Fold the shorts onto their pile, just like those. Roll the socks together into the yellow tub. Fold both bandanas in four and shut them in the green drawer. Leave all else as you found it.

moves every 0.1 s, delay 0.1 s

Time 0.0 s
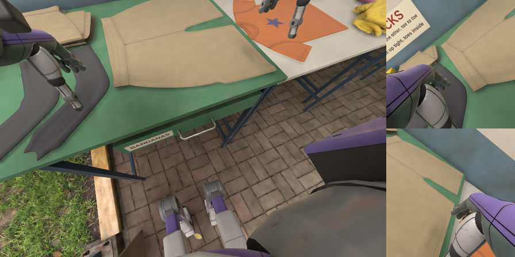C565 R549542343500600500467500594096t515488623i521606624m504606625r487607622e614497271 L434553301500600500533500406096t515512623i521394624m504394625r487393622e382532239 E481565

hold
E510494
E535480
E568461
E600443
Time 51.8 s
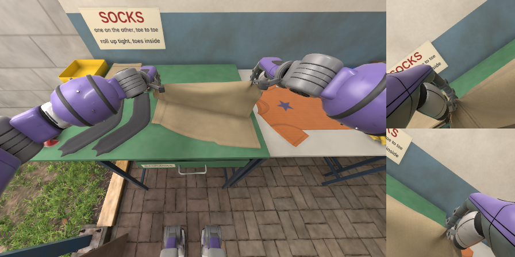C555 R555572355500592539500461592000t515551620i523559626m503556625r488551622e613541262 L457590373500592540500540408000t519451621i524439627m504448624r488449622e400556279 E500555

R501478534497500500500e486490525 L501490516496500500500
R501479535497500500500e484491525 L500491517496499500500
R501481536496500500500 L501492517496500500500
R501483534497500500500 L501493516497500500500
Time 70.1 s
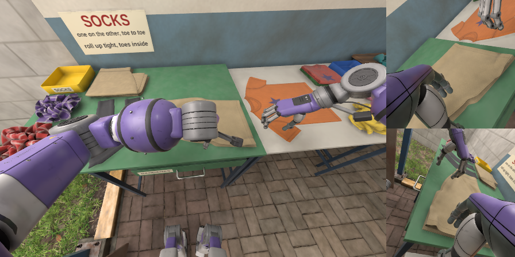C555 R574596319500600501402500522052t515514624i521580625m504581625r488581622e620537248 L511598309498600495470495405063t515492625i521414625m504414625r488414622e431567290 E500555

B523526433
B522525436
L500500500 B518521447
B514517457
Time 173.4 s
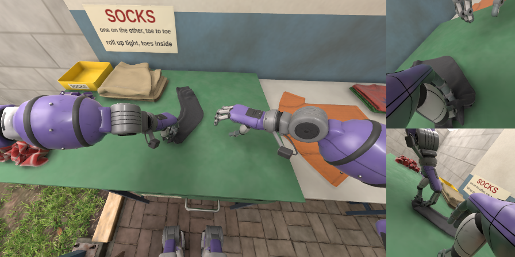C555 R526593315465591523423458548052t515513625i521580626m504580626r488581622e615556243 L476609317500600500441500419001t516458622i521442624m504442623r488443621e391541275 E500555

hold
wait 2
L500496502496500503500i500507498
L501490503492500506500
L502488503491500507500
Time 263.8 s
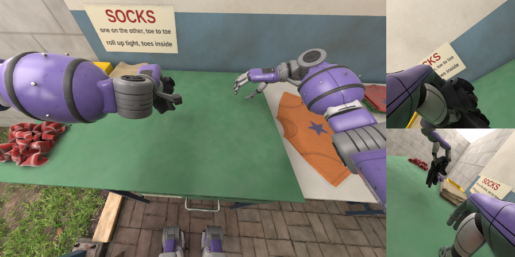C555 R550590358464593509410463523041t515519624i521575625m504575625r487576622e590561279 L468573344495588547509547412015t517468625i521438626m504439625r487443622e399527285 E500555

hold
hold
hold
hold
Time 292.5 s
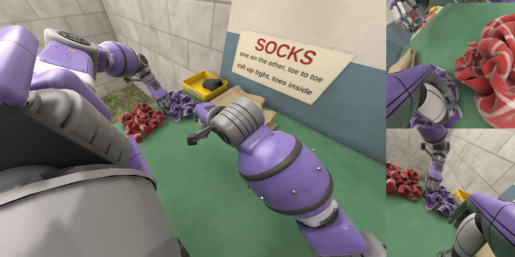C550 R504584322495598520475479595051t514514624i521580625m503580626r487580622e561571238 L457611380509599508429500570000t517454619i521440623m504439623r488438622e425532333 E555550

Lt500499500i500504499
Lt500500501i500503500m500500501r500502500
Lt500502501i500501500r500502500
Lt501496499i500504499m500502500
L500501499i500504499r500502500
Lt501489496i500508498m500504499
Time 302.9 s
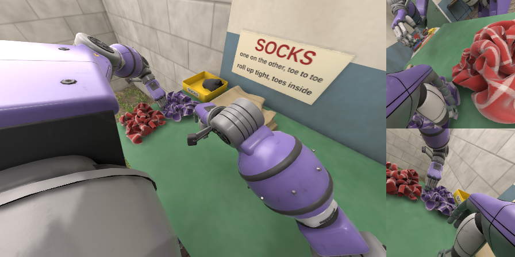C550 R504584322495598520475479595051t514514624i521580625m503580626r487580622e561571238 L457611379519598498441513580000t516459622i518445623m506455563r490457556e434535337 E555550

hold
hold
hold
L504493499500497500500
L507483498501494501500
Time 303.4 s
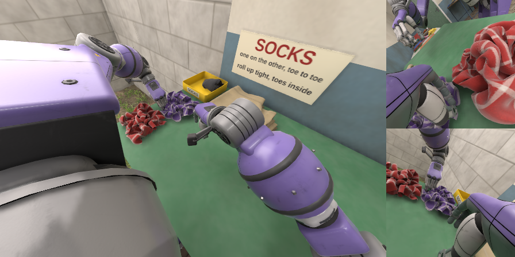C550 R504584322495598520475479595051t514514624i521580625m503580626r487580622e561571238 L457611378519598498441514580000t515459622i518445623m506455563r490457556e434535338 E555550

L507477498502493501500t503478490
L507476498501493501500t502485494i501514494
L508476499501493501500t501493498i500507498
L508477499501493501500
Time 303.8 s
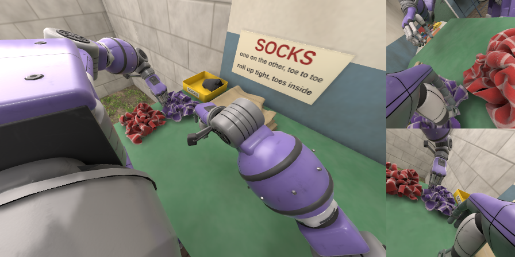C550 R504584322494598520475479595051t514514624i521580625m503580626r487580622e561571238 L460603378518598501434511574000t515459622i517445624m506455563r490457556e424531333 E555550

L507477499501492501500t502492498
L507477498501493501500i501508497
L508477498501493501500
L507479499501493500500t502491497
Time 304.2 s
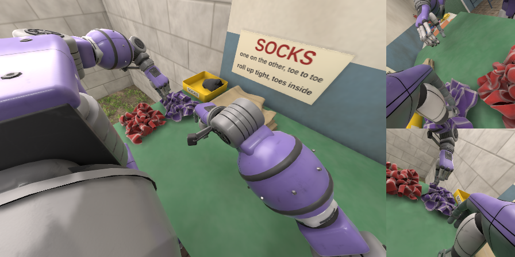C550 R504584322494598520475479595051t514514624i521580625m503580626r487580622e561571238 L463593377515599505426508566000t514459623i516445624m506455562r490457556e417529328 E555550

L504487499
L501495500500499500500
hold
hold
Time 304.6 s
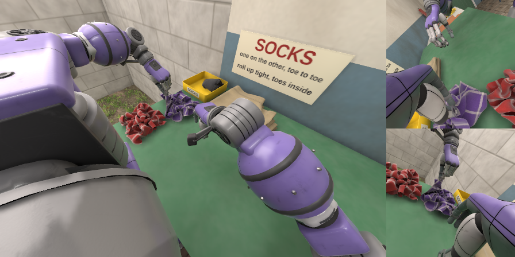C550 R504584322494598520475479595051t514514624i521580625m503580626r487580622e561571238 L465587377514599507421507561000t514459623i516445624m506455562r490457556e415529326 E555550

hold
hold
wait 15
R509499495501499500500e513496494 L503486502498498498500
R519498489502498501500e526491486 L506471503496496495500
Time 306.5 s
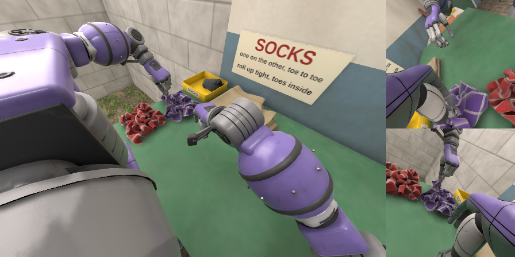C550 R505584322494598520475479595051t514514624i521580625m503580626r487580622e561571238 L465586377514599506421508561000t514459623i516445624m506455562r490457556e415529326 E555550

R524497486502498501500e526493481 L507465504495494494500
R522497487502498501500e520498480 L507466503494494494500t503490496i502510496
R521497488502497501500 L507467503494495493500t502491497i501509497
R523497488502497501500 L506466503495495493500
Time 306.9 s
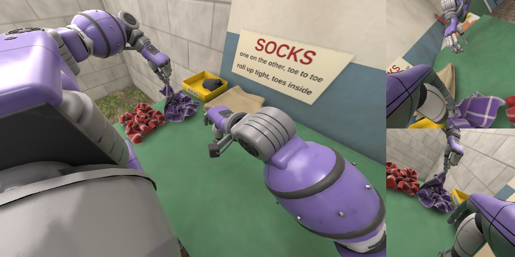C550 R514583316493597523472475593051t514514624i521580625m503580626r487580622e570568231 L468571378523597500418519554000t514459623i517445624m506455562r490457556e415528326 E555550

R523497487502498501500 L507466502495495494500
R522498487502498501500 L507466501495495494500
R522498487502498501500 L507467501495495494500
R523497487502498501500e511502477 L507467501494495494500
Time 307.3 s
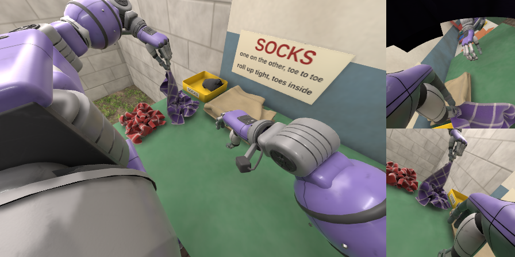C550 R524582311491596527469472591051t514514624i521580625m503580626r487580622e577568221 L472556379533594495416531545000t514459623i516445624m506455562r490457556e416527327 E555550

R523498487502498501500e509502477 L507467500494495494500
R523498487502497500500e510499476 L506466500495495493500
R523497487502497500500 L507465499496495492500
R522498487501498501500 L507465499496495492500
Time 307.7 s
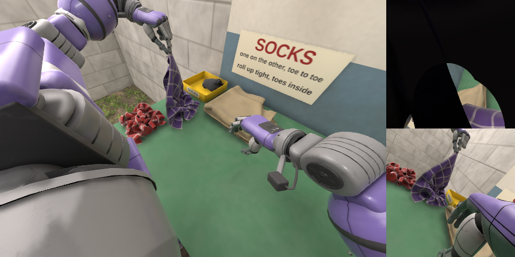C550 R534580305489595529466469589051t514514624i521580625m503580626r487580622e582569210 L475541379542590490417543536000t514459623i516445624m506455562r490457556e418527328 E555550

R523498486501498501500 L507462499496495492500
R523497487502498501500 L507461498496495492500
R523497487503498501500 L507460497496495492500
R523498486504497502500 L508459497497495491500
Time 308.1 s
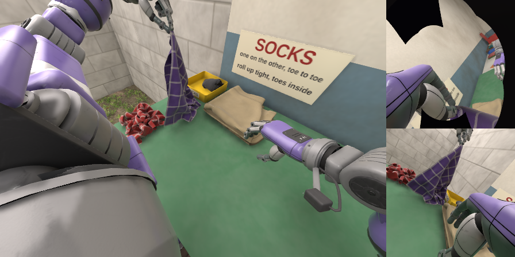C550 R544579299487594532464465587051t514514624i521580625m503580626r487580622e586567200 L479524378553584489420554527000t513459623i516445624m506455562r490457556e419526329 E555550

R523498486504497502500 L509462496497495491500
R523498487503497502500 L509464495496495492500
R524498486503497502500 L509467494496495492500
R524498486504497502500 L508470493496495491500
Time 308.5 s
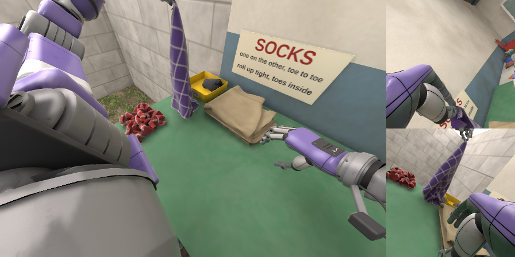C550 R554578293482591536461460583051t514514624i521580625m504580626r487580622e589565188 L483507376564576489426565518000t513459623i516445624m506455562r490457556e420525330 E555550

R523498486504497502500 L508476492497495491500
R523498486503497502500 L508482491497495492500
R523497486503498502500 L509486489498497494500t503488496i502512496
R524498486504498502500 L511488487499499496500t503491497i502509497
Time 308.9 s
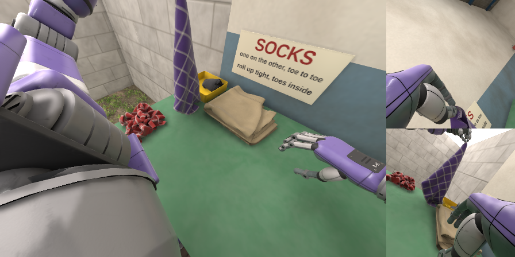C550 R564577287478589541459454578051t514514624i521580625m503580626r487580622e589564179 L487497372573568490433574509000t513459623i516445624m506455562r490457556e417525328 E555550

R524498486504497502500 L513489485
R524498486503497503500 L514491484500501498500t503490496i502510496
R524498486503497502500 L515491482500501498500i501510496
R524498486504497502500e499499491 L516491480499501498500
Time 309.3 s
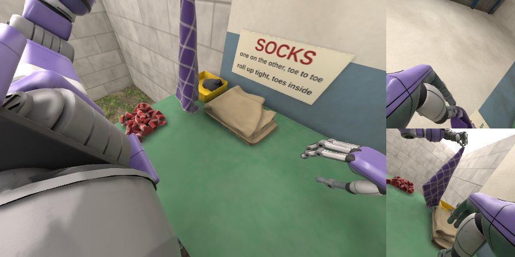C550 R574576281473585545458448574051t514514624i521580625m503580626r487580622e587565173 L493492366575565490436576509000t514459623i517445625m506455562r490457556e415526326 E555550

R524498486504497502500 L518492479499501498500t502490497
R523498486503497502500 L520492477500501498500
R513499492 L521493476500500498500
L522494474500500498500
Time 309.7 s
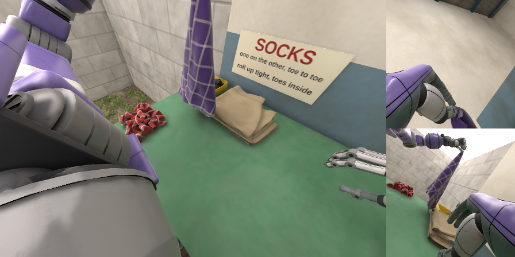C550 R584574275469582548456442569051t514514624i521580625m503580626r487580622e587565170 L501488356577563489437577509000t514459623i516445625m506455562r490457556e414526325 E555550

L523494472500501497500
L524495471t503488496i502511496
R500500500 L527495469499501498500t503490496i502510496e504501504
L528496469499501498500e505501505
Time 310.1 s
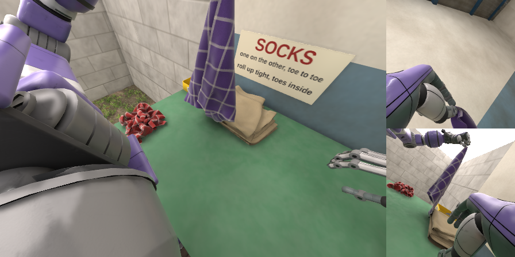C550 R584574275469582548456443569051t514514624i521580625m503580626r487580622e587565170 L512486343578561488440579510000t514459623i517445625m506455562r490457556e414525325 E555550

L528497467500500498500e507499506
L528497466500500498500t502488496i501511496
L529498465500501497500t502489496i501510496
L528499467
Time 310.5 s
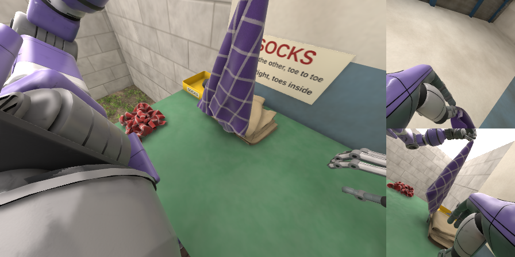C550 R584574275469582548456443569051t514514624i521580625m503580626r487580622e587565170 L524484328580559487442581510000t514459623i517445625m506455562r490457556e417525328 E555550

L517500480t503488496i502511496
L506499493499500499500t503490496i502510496
hold
hold
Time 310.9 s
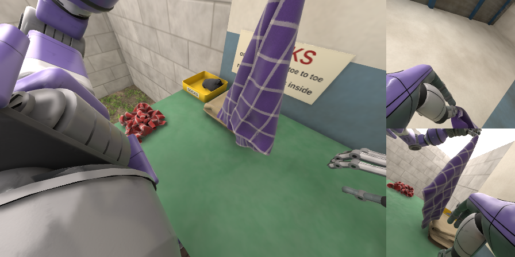C550 R584574275469582548456443569051t514514624i521580625m503580626r487580622e587565170 L530484321581557486443582509000t514459623i517445625m506455562r490457556e421523331 E555550

hold
Lt502489497
E495495
E477474
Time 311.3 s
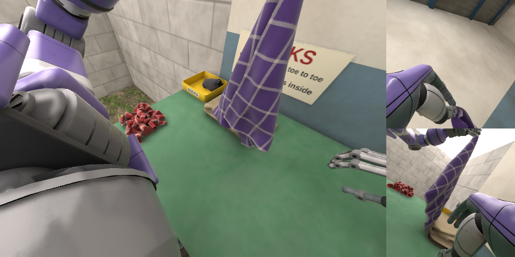C550 R584574275469582548456443569051t514514624i521580625m503580626r487580622e587565170 L530484321581557486444582509000t514459623i517445625m506455562r490457556e421523330 E555550

E451443
E424412
E409394
E411396
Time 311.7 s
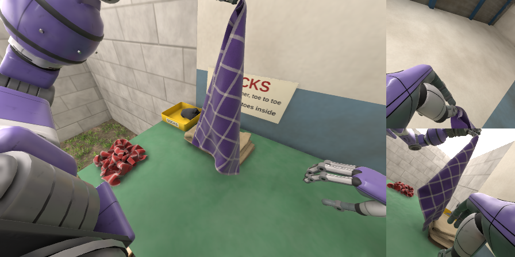C535 R572580290459582540442443558051t514514624i521580625m503580626r487580622e597570188 L510490323582557504443582497000t514458624i517445625m506455563r490457556e401529309 E542535

E430418
E458450
hold
hold
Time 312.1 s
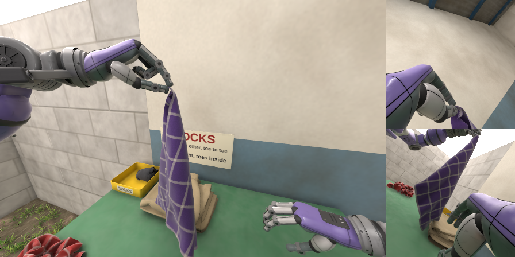C516 R552588307450582527428443539051t514514624i521580625m503580626r487580622e604579216 L482498321577557527446582481000t514458624i517445625m506455563r490457556e382537277 E526516

hold
hold
hold
hold
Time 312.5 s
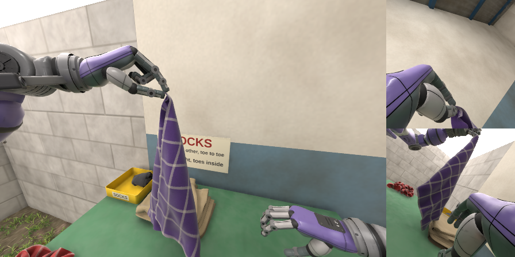C515 R551588307449582527428443538051t514514624i521580625m503580626r487580622e604579217 L481498321577557528446582480000t514458624i517445625m506455563r490457556e381538276 E525515

hold
hold
hold
hold
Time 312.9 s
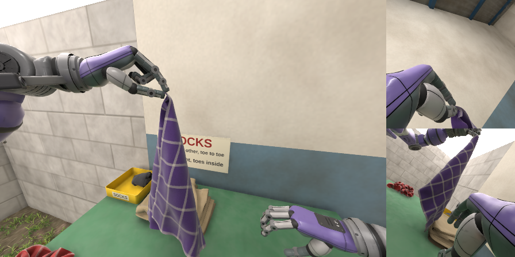C515 R551588307449582527428443538051t514514624i521580625m503580626r487580622e604579217 L481498321577557528446582480000t514459624i517445625m506455563r490457556e381538276 E525515

hold
hold
hold
hold
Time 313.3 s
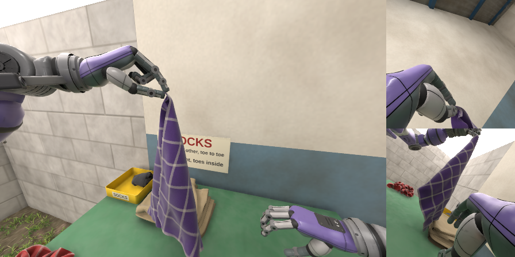C515 R551588307449582527428443538051t514514624i521580625m503580626r487580622e604579217 L481498321577557528446582480000t514459624i517445625m506455563r490457556e381538276 E525515

hold
hold
hold
hold
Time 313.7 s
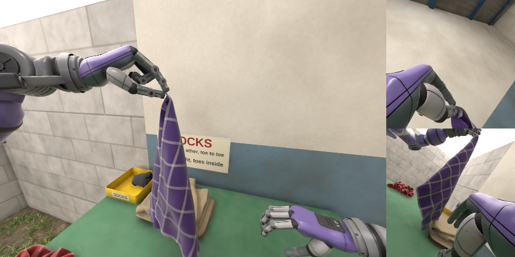C515 R551588307449582527428443538051t514514624i521580625m503580626r487580622e604579217 L481498321577557528446582480000t514459624i517445625m506455563r490457556e381538276 E525515

hold
hold
hold
hold
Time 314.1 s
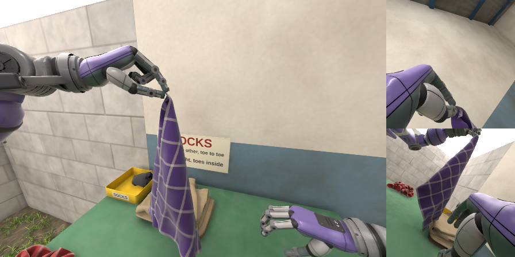C515 R551588307449582527428443538051t514514624i521580625m503580626r487580622e604579217 L481498321577557528446582480000t514459624i517445625m506455563r490457556e381538276 E525515

hold
hold
hold
hold
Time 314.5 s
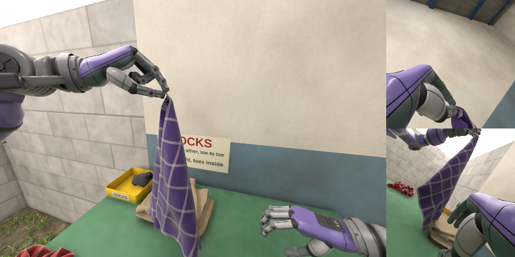C515 R551588307449582527428443538051t514514624i521580625m503580626r487580622e604579217 L481498321577557528446582480000t514459624i517445625m506455563r490457556e381538276 E525515

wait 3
B497498502
B489492505
B479485510
B470478514
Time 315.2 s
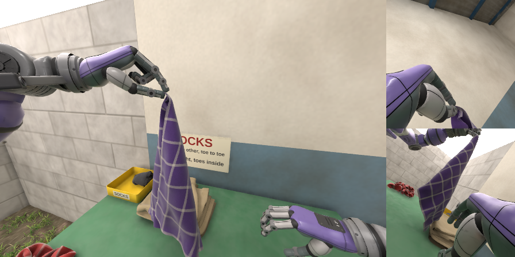C515 R551589307449582526428443539051t514514624i521580625m503580626r487580622e604579216 L481499321577557528446582480000t514459624i517445625m506455563r490457556e381537274 E525515

B463473518
B459469520
B455466522
B454465522
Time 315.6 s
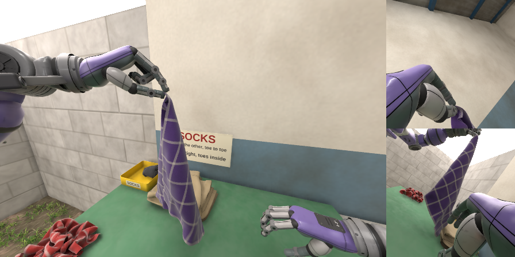C515 R551588307449582526428443539051t514514624i521580625m503580626r487580622e604579217 L481498321577557528446582480000t514459624i517445625m506455563r490457556e381538275 E525515

B455467521
B460471519
B466475517
B472479514
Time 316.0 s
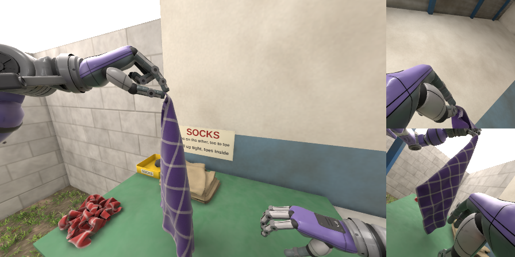C515 R551588307449582527428443538051t514514624i521580625m503580626r487580622e604579218 L481498321577557528446582481000t514459624i517445625m506455563r490457556e381538276 E525515

B482486509
B492494504
hold
L499502504
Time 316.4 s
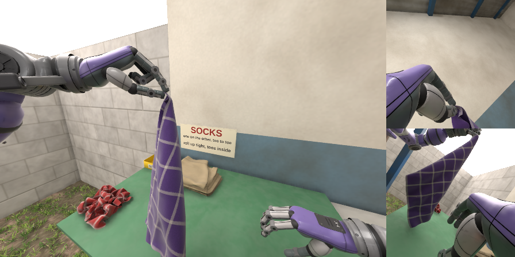C515 R551588307449582527428442538051t514514624i521580625m503580626r487580622e604579218 L481498321577557528446582481000t514459624i517445625m506455563r490457556e381538277 E525515

hold
hold
hold
hold
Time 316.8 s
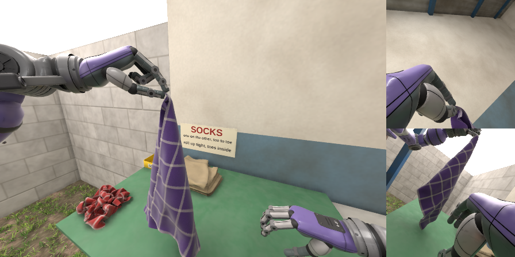C515 R551588307449582527428443538051t514514624i521580625m503580626r487580622e604579218 L481498321577557528446582480000t514459624i517445625m506455563r490457556e381538276 E525515

hold
hold
hold
hold
